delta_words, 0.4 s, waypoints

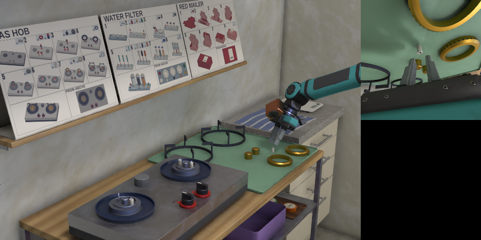R 387 780 2069, -46 84 -29, 53 0 -85, 22. Camera 831, 0 31 95, 100 0 0

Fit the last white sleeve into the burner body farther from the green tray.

R down 23 near 1 open 3
